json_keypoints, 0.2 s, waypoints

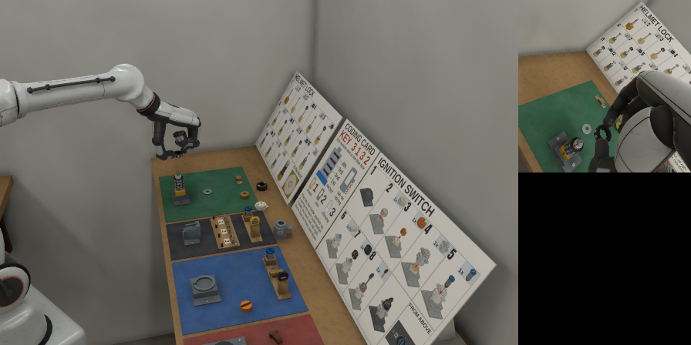R 612 -1 147, 3 -2 -100, 99 -15 3, 11, tips 24 42 154, 25 87 157, 9 62 97, -14 58 86, -30 57 78. Base. Camera -207 -997 800, 66 57 -49, 64 -76 -1
{"arm": {"points": [608.6, 1.3, 267.2, 596.5, 1.6, 146.8, 627.3, -3.1, 147.7], "thumb": [24.0, 42.3, 154.3], "index": [24.9, 87.0, 156.9], "middle": [9.0, 62.4, 96.9], "ring": [-13.8, 57.8, 86.3], "little": [-30.0, 56.7, 78.2]}, "base": [0.0, 0.0, 0.000]}

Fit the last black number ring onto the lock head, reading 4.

{"arm": {"points": [610.2, 1.8, 259.5, 600.2, 1.5, 139.1, 628.1, 1.9, 140.0], "thumb": [24.5, 44.6, 153.4], "index": [24.9, 84.3, 155.9], "ring": [-14.0, 58.1, 85.9], "little": [-29.4, 56.6, 78.2]}, "base": [-0.1, 0.0, 0.000]}
